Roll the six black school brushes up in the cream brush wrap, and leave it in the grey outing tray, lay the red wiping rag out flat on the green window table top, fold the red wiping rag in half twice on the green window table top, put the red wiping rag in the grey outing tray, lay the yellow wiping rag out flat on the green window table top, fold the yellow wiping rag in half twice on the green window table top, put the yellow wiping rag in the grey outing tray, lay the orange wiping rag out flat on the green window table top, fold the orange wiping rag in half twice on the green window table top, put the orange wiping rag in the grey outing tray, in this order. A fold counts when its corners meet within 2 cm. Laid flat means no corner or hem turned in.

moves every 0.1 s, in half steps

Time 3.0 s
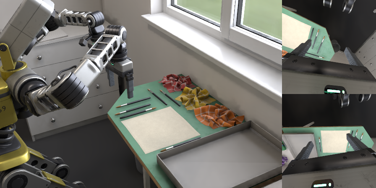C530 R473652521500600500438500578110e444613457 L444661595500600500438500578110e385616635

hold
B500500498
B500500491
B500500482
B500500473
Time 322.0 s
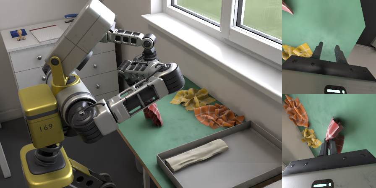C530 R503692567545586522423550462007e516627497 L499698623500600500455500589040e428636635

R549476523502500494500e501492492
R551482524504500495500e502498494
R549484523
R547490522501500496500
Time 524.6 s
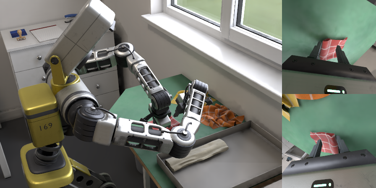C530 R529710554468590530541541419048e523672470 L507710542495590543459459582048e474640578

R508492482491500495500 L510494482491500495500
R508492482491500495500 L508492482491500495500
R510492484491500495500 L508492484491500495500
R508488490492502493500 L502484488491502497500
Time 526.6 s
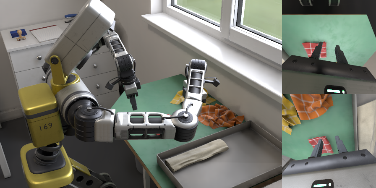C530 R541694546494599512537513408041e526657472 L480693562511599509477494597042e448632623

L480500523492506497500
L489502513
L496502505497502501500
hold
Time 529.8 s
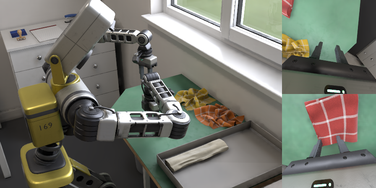C530 R501716558500600500545499411047e521667489 L494691616500600500427500568042e425638637

R500512500
R500512500500500500497
R500510500
R500508500
hold
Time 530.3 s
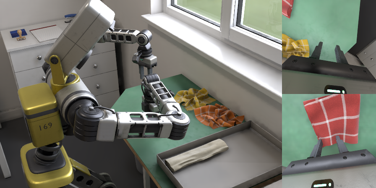C530 R501717558500600500545500411044e521668489 L494691616500600500427500568042e425638637

R500508500500500500496
hold
hold
hold
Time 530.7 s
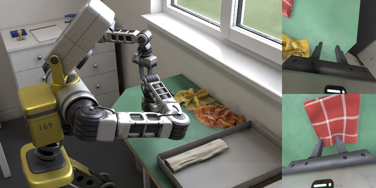C530 R501717558501600500545500411041e521668489 L494691616500600500427500568042e425638637

R501508498499500502493
hold
hold
hold
R501508498498500499494
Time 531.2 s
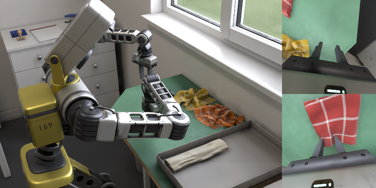C530 R501717558500600500545500411035e521668489 L494691616500600500427500568042e425638637

hold
hold
hold
R501508498500500500494
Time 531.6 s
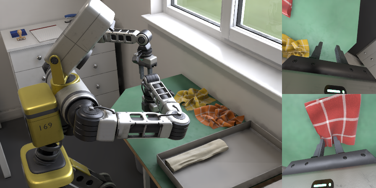C530 R501717558500600500545500411024e521668489 L494691616500600500427500568042e425638637

hold
hold
hold
R501508498498500499493
hold
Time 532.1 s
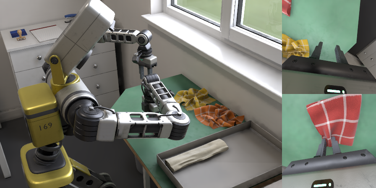C530 R501717558501600500545500411019e521668489 L494691616500600500427500568042e425638637

hold
hold
R501508498499500502494
hold
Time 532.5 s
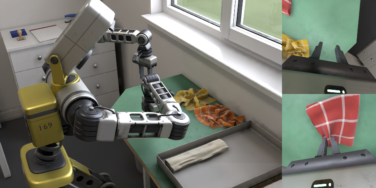C530 R501717558500600500545500411015e521668489 L494691616500600500427500568042e425638637

hold
hold
R501508498498502499493
R501508498498502499493
R501508498500500500494
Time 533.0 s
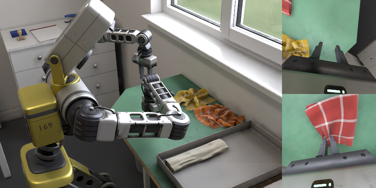C530 R501717558500600500545500410011e521668489 L494691616500600500427500568042e425638637

R501508498500500500494
R501508498499500502495
R501508498497500501500
hold
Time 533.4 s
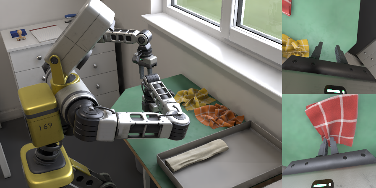C530 R501717558500600500545500411010e521668489 L494691616500600500427500568042e425638637

hold
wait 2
R501502498501500498500
R501494498
R503484499501500496500
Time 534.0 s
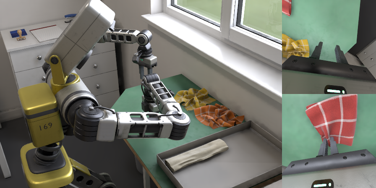C530 R501717558501600500545500411010e521668489 L494691616500600500427500568042e425638637

R502476501501500496500
R503470499501500496500
R505470498501500496500
R507470498501500496500
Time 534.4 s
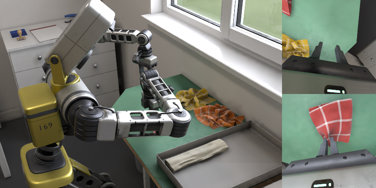C530 R502711558504600502545500410010e522665489 L494691616500600500427500568042e425638637

R507474498501500496500
R508478496
R508484496501500498500
R504492499501500498500
